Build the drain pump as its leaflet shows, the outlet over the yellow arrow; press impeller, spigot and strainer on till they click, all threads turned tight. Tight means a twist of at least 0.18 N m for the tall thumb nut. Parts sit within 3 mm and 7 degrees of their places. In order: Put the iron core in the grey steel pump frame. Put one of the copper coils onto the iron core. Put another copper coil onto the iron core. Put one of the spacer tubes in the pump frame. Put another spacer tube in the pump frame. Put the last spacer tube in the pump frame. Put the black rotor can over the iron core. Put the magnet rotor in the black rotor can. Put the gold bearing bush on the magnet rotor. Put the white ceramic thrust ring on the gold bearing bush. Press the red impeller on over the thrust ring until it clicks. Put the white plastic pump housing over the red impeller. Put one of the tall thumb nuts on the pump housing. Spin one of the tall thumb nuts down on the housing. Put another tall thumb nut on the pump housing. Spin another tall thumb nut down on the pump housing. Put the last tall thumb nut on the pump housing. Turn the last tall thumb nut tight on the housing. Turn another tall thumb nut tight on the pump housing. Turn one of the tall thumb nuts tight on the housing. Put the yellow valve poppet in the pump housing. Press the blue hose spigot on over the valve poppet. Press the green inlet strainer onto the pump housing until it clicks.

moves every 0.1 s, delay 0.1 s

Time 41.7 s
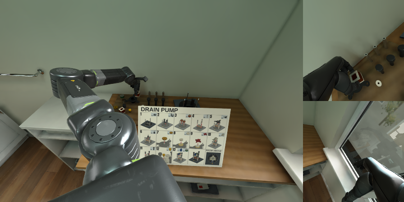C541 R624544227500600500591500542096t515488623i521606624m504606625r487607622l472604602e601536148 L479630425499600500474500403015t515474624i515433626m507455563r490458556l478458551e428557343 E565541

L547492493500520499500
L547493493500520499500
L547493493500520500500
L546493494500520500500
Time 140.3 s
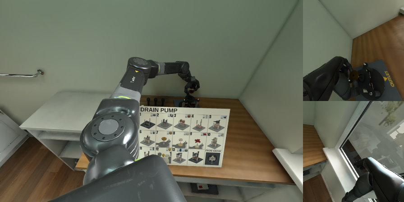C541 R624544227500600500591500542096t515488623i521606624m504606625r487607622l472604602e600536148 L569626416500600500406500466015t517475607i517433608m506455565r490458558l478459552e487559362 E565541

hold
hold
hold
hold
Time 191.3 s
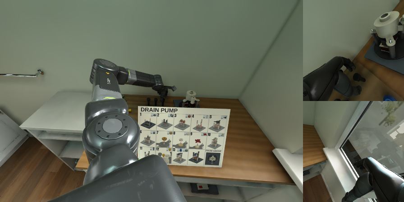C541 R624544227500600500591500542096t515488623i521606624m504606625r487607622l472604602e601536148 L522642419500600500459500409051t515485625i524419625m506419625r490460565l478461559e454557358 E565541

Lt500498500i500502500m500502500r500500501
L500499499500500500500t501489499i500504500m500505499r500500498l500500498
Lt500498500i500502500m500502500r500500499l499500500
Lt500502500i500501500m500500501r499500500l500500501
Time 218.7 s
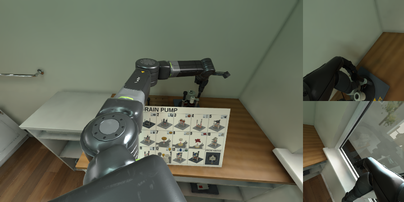C541 R624544227500600500591500542096t515488623i521606624m504606625r487607622l472604602e601535148 L581613408500600500459500409018t515471624i524437625m506438625r490457556l478459551e495558361 E565541

hold
L499501499501500500500
L499503499
L499504498501500499500
L499504498
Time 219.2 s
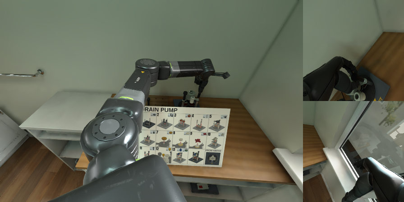C541 R624544227500600500591500542096t515488623i521606624m504606625r487607622l472604602e601535148 L581614409500600501459501409018t515471624i524437625m506438625r490457556l478459551e495558361 E565541

L499504499
L499504499
L500504499
L500504498
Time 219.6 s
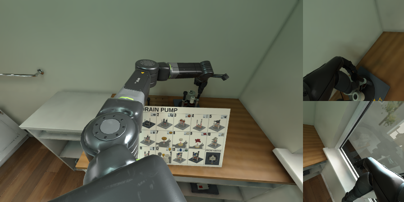C541 R624544227500600500591500542096t515488623i521606624m504606625r487607622l472604602e601535148 L581616409501600501459501409018t515471624i524437625m506438625r490457556l478459551e495559361 E565541

L499503499
L499503499
hold
L499498499
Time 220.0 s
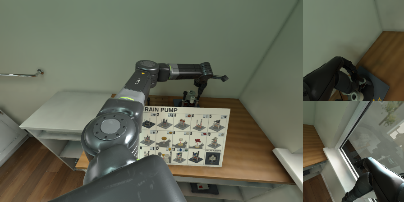C541 R624544227500600500591500542096t515488623i521606624m504606625r487607622l472604602e601535148 L581618409501600501459502409018t515471624i524437625m506438625r490457556l478459551e495560361 E565541

hold
hold
hold
hold
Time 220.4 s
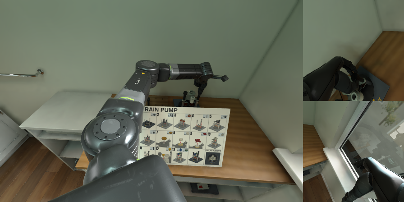C541 R624544227500600500591500542096t515488623i521606624m504606625r487607622l472604602e601535148 L581618408501600501459501409018t515471624i524437625m506438625r490457556l478459551e495559361 E565541

L499499499
Lt500489498i499504499
Lt500496499i500502499m500503499
Lt500501500i500499500m500499500
hold
Lt500501500i500498500m500498500
Lt500502500i500497500m500498500
Lt500504500i500495500m500495500
Lt500510500i500490500m500489500r500501502l501502503
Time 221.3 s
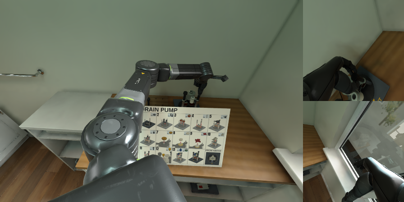C541 R624544227500600500591500542096t515488623i521606624m504606625r487607622l472604602e601535148 L581618408501600501459501409024t515474624i524434625m506435625r490457556l478459551e495560361 E565541

Lt500514500i500486500m500485500r500502506l500502505
Lt500514500i500485500m500485500r500502504l500501504
Lt500509500r500502506l500500502
Lr500501505l500500502
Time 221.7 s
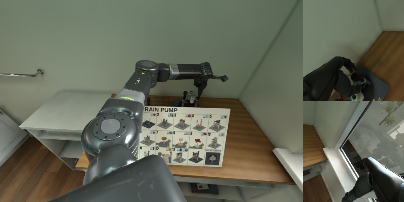C541 R624544227500600500591500542096t515488623i521606624m504606625r487607622l472604602e601535148 L581618408501600501459501409055t515488625i524418625m506419625r490459560l478460555e495560361 E565541

hold
hold
L500498499r500500501l501500502
L507499504500500501500r500500501
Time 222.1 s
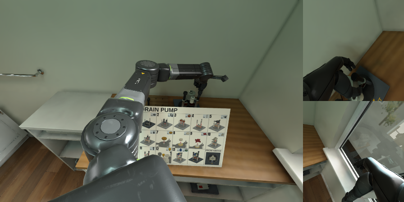C541 R624544227500600500591500542096t515488623i521606624m504606625r487607622l472604602e601535148 L581618409501600501459501409060t515491625i524416625m506416625r490460565l478461557e495560361 E565541

L515501510499500501500
L512501512l500500501
L500500512
L490499512
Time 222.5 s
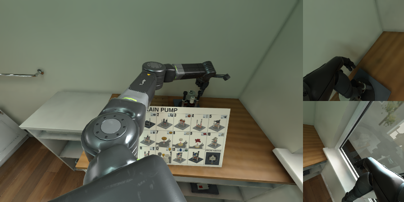C541 R624544227500600500591500542096t515488623i521606624m504606625r487607622l472604602e600535148 L584618413500600500459500409062t516493625i524416625m506416625r490460566l479461559e501560359 E565541

L487498514
L491499518t496495500
L499499520t495491500
L509499516t496486500
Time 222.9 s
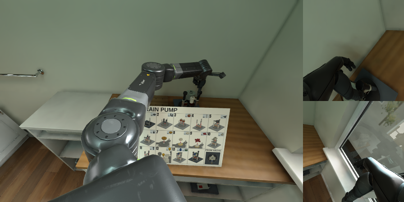C541 R624543227500600500591500542096t515488623i521606624m504606625r487607622l472604602e601535149 L582618419500600500459500409069t513500624i524416625m506416625r490460566l479461559e503561360 E565541

L517499509t500485500
L518499497t503489500
L516498487t505494500
L506497481t505500500
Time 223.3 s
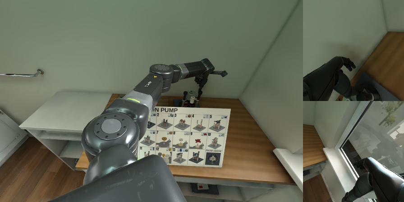C541 R624544227500600500591500542096t515488623i521606624m504606625r487607622l472604602e600535148 L587619420500600500459500409050t511481623i524416625m506416625r490460566l479461559e509562356 E565541

L497498479t505505501
L487499483t503509501
L482500489t499514501
L480500500t495515500e483497505
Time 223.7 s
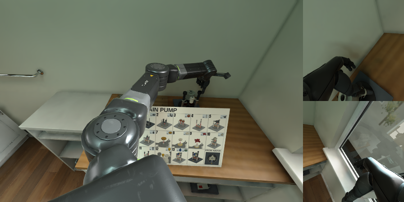C541 R624544227500600500591500542096t515488623i521606624m504606625r487607622l472604602e600535148 L585618414501600500459500409051t523482624i524416625m506416625r490460566l479461559e502561359 E565541

L482500510t492513500e492497503
L489500518t489509500
L497500521t488500500
L507500517t488492500
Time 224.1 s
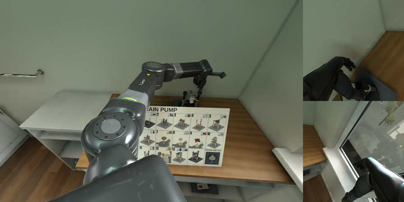C541 R624543227500600500591500542096t515488623i521606624m504606625r487607622l472604602e601535149 L582618419500600500459500409074t515505624i524416625m506416625r490460566l479461559e503561360 E565541

L515500511t494487500
L518501499t500489500
L515499489t504490501
L508498480t508494501
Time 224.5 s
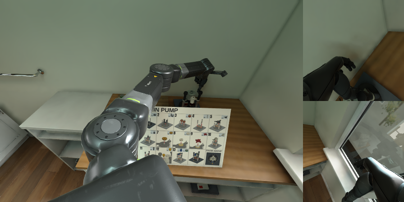C541 R624544227500600500591500542096t515488623i521606624m504606625r487607622l472604602e601535148 L587619420500600500459500409057t504488623i524416625m506416625r490460566l479461559e509561356 E565541

L500498476t511499501
L492500479t512508501
L486501484t512518502
L484501493t509528503
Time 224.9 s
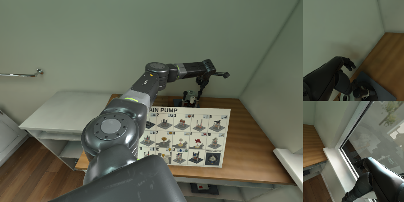C541 R624544226500600500591500542096t515488623i521606624m504606625r487607622l472604602e600535147 L586618415501600500459501409035t514466620i524416625m506416625r490460566l479461559e504561358 E565541

L485502501t505536504
L490504508t500541503
L496504511t494545501
L504505508t492545498
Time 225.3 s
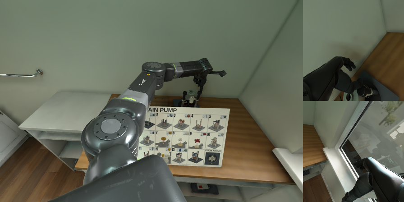C541 R623544226500600500591500542096t515488623i521606624m504606625r487607622l472604602e600535147 L583617419501600500460501408044t529475623i524416625m506416625r490460566l479461559e501560359 E565541

L509506503t488541495
L510506494t485536493
L509505485t485529493
L502504479t486523494e493498502
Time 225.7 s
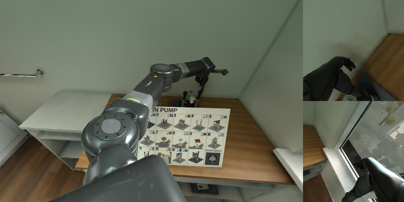C541 R623544226500600500591500542096t515488623i521606624m504606625r487607622l472604602e600535147 L588618419501600499460499408068t523499624i524416625m506416625r490460566l479461559e509561356 E565541

L492502478t485517495
L485498485t492497499
L484499492t502481504
L485501502t505478504
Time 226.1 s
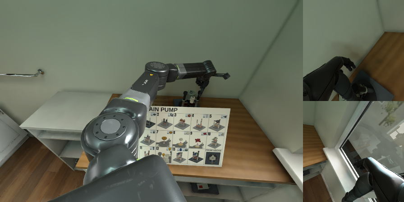C541 R624543227500600500591500542096t515488623i521606624m504606625r487607622l472604602e601535148 L585618415500600500460501409078t510509621i524416625m506416625r490460566l479461559e503560360 E565541

L489500509t505482503
L495499514
L502498516t501492501
L510498513t502489501
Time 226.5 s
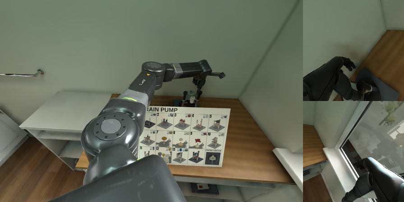C541 R624543227500600500591500542096t515488623i521606624m504606625r487607622l472604602e601535148 L582619419500600500459500409067t511498624i524416625m506416625r490460566l479461559e503561359 E565541

L516498507t505488501
L518499497t506490500
L516499487t507494500
L508499480t507500500
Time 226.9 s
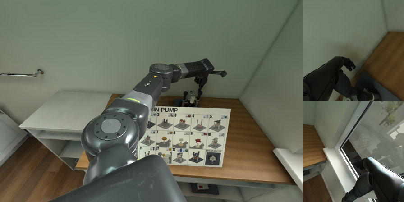C541 R624543227500600500591500542096t515488623i521606624m504606625r487607622l472604602e601535148 L587619421500600500459500409052t512483624i524416625m506416625r490460566l479461559e509561357 E565541

L499498478t506505501
L489499482t504510501
L482499490t499512501
L481500501t497510500
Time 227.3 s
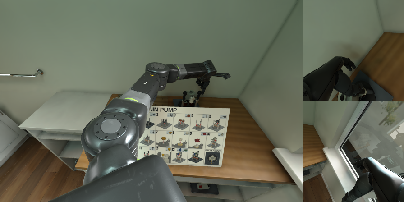C541 R624543227500600500591500542096t515488623i521606624m504606625r487607622l472604602e600535148 L585618414501600500459501409055t524485625i524416625m506416625r490460566l479461559e502561359 E565541

L483500510t492509500
L490500517t491505499
L498500521t490499500
L510499521t489491500
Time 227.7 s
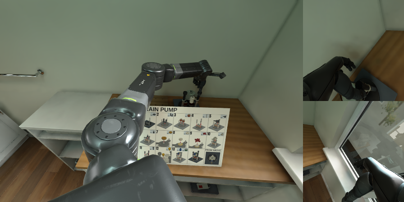C541 R624543227500600500591500542096t515488623i521606624m504606625r487607622l472604602e601535149 L582619419500600500459499409074t519505624i524416625m506416625r490460566l479461559e503561360 E565541

L518499521t491485500
L520500512t499485500
Lt502490500
Lt504498500
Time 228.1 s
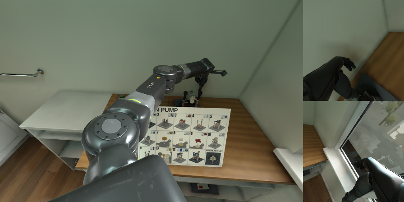C541 R624544227500600500591500542096t515488623i521606624m504606625r487607622l472604602e600535148 L587619423500600499459499409059t510490624i524416625m506416625r490460566l479461559e512562355 E565541

Lt504502501
hold
hold
hold
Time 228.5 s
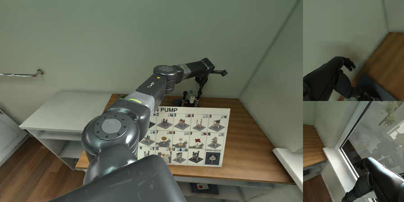C541 R624543227500600500591500542096t515488623i521606624m504606625r487607622l472604602e601535148 L587619424500600500459500409060t514491625i524416625m506416625r490460566l479461559e513562355 E565541

L501500499t501500500
hold
hold
L499498498
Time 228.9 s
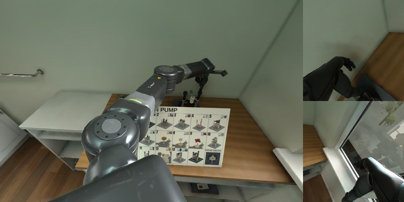C541 R624544227500600500591500542096t515488623i521606624m504606625r487607622l472604602e600535148 L587619424500600500459500409060t515491625i524416625m506416625r490460566l479461559e513562355 E565541

hold
hold
L502498488e495495503
L503498478
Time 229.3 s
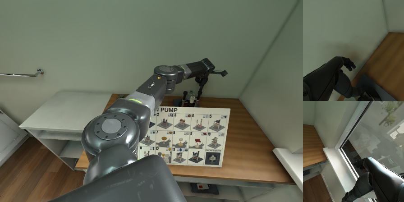C541 R624543227500600500591500542096t515488623i521606624m504606625r487607622l472604602e600535148 L588619422500600500459500409060t515491625i524416625m506416625r490460566l479461559e512562355 E565541

L499498474
L492500477
L485500485t498508500
L480499493t496508499
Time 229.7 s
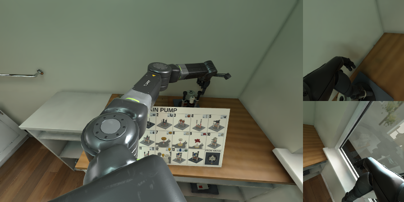C541 R624544227500600500591500542096t515488623i521606624m504606625r487607622l472604602e600535148 L587619414500600500459500409056t519487625i524416625m506416625r490460566l479461559e504560359 E565541

L481499504t494507499
L484500513t491505499
L493500519t491500500
L501499520t491495500
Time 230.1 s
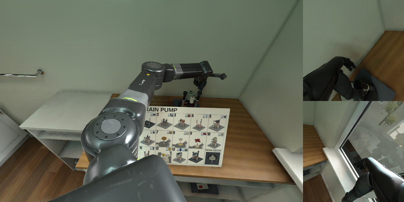C541 R624544227500600500591500542096t515488623i521606624m504606625r487607622l472604602e601535149 L582619417500600500459500409070t515500624i524416625m506416625r490460566l479461559e501561360 E565541

L510499515t495491500
L516500507t500490500
L517499496t504491500
L514498487t508493501
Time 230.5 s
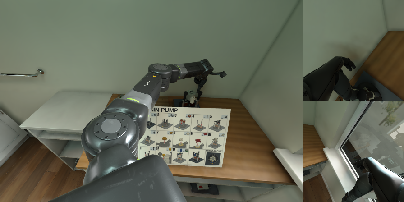C541 R624544227500600500591500542096t515488623i521606624m504606625r487607622l472604602e601535148 L586619421500600500459500409059t504490623i524416625m506416625r490460566l479461559e509562357 E565541

L506498480t511497501
L499499477t513504502
L490501481t513513502
L483502488t508521502e479497506
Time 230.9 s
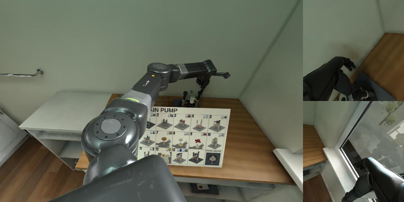C541 R624544226500600500591500542096t515488623i521606624m504606625r487607622l472604602e600535147 L587619414501600500459500409044t520475623i524416625m506416625r490460566l479461559e504561358 E565541

L480502501t501521501e484497504
L484499511t496515500
L492500518t494510500
L500501520t493502500
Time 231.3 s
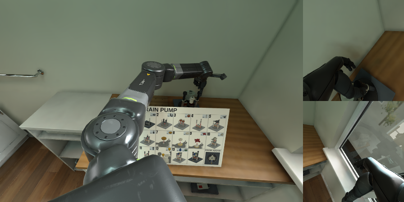C541 R624544227500600500591500542096t515488623i521606624m504606625r487607622l472604602e601535148 L582620417500600500459500409072t525503624i524416625m506416625r490460566l479461559e501561360 E565541

L509500516t492495500
L513500512t491487501
L514500505t490480501
L512500498t491477500
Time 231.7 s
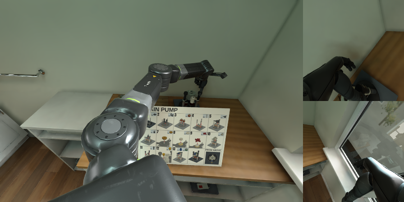C541 R624544227500600500591500542096t515488623i521606624m504606625r487607622l472604602e601536150 L587620420500600500459500409078t517509623i524416625m506416625r490460566l479461559e509562359 E565541

L504500492t493474500
L495500490t493476498
L485500492t495481498
L479498496t495485498
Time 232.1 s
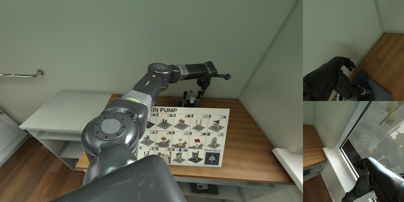C541 R624544227500600500591500542096t515488623i521606624m504606625r487607622l472604602e600535148 L588620414500600500459500409059t515490623i524416625m506416625r490460566l479461559e506561358 E565541

L474495505t494490499
L472490513t491495500
L478482514t489494500
L489478509t494493499
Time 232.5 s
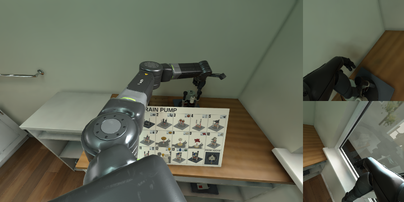C541 R624544227500600500591500542096t515488623i521606624m504606625r487607622l472604602e600535148 L579616417500600500460501408050t510481623i524416625m506416625r490460566l479461559e497560361 E565541

L499485501t503506501
L501492499t505510501
Lt505509501
hold
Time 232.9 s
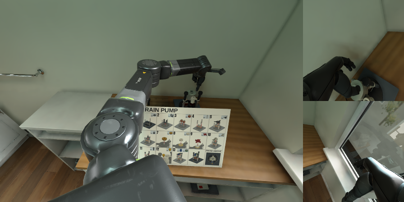C541 R624544227500600500591500542096t515488623i521606624m504606625r487607622l472604602e600535148 L579613417500600500459500409058t513488624i524416625m506416625r490460566l479461559e497558361 E565541

hold
Lt501501500
hold
L499499499
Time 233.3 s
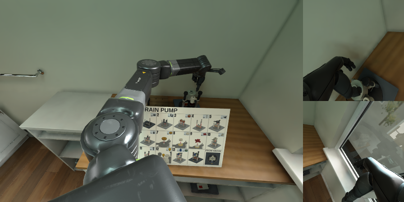C541 R624544227500600500591500542096t515488623i521606624m504606625r487607622l472604602e601535148 L579613417500600500459500409059t515490624i524416625m506416625r490460566l479461559e497558361 E565541

hold
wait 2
L496483499t500497500i500503500m500503500e496490501
L491470499500498500500t500494500i500509500m500508500
L475476500500493500500i500505500m500505500
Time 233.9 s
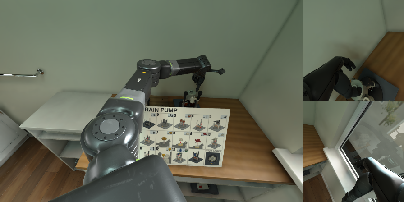C541 R624544227500600500591500542096t515488623i521606624m504606625r487607622l472604602e600535148 L578609417500600500459500409057t515489624i524417625m506418625r490460566l479461559e495555361 E565541

L458496501500487500500t500495500i500505500m500505500
L447510502500484500500t500496500i500504500m500504500
L445513502499483500500t500496500
L445513502499483500500t500499500i499500500m501500500
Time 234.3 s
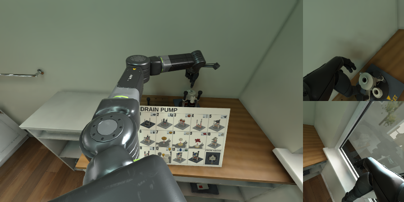C541 R624543227500600500591500542096t515488623i521606624m504606625r487607622l472604602e600535148 L565607418500600500473500404045t515483624i524424625m506424625r490460566l479461559e484555362 E565541

L446514501500483501500t500495500i499502500m500502500r500500499
L446514501500484501500t500499500i500501500m500501500r499500500
L446513501500484500500t500497500i500502500m500502500r500500499
L446513502500484500500t500501500m500499500r500500501
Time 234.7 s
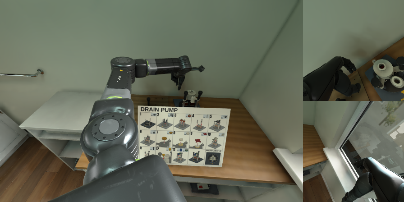C541 R624543227500600500591500542096t515488623i521606624m504606625r487607622l472604602e601535148 L541614419500600500498500400038t515480624i524426625m506427625r490460566l479461559e466556361 E565541

L446513501500484500500
L446513501500483500500m500499500
L446513501499483500500i500499500
L446513502499484501500
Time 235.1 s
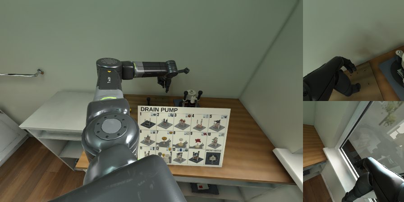C541 R624543227500600500591500542096t515488623i521606624m504606625r487607622l472604602e601535148 L522619420501600500518500402039t515480624i523427625m506426625r490460566l479461559e457556359 E565541

L447514502500484501500
L451517501500485501500
L458519501500487500500
L473523500500492500500
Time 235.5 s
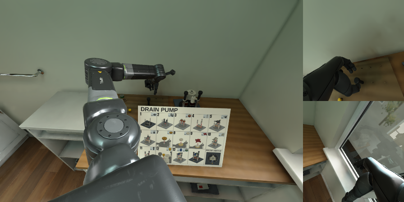C541 R624543227500600500591500542096t515488623i521606624m504606625r487607622l472604602e601535148 L499626421500600500541500409040t515480624i523426625m506426625r490460566l479461559e446555355 E565541

L489525500
L499517499
hold
hold
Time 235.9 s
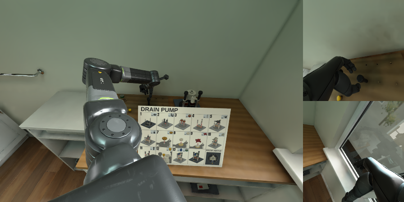C541 R624543227500600500591500542096t515488623i521606624m504606625r487607622l472604602e601535148 L495635421500600500546500411040t515480624i523426625m506426625r490460566l479461559e447555355 E565541

hold
hold
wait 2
L502499500
hold
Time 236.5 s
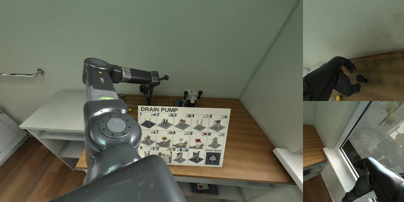C541 R624543227500600500591500542096t515488623i521606624m504606625r487607622l472604602e601535148 L495635421500600500546500411040t515480624i523426625m506426625r490460566l479461559e447555355 E565541

hold
hold
L500507499500499500500
L500516499
L500520499
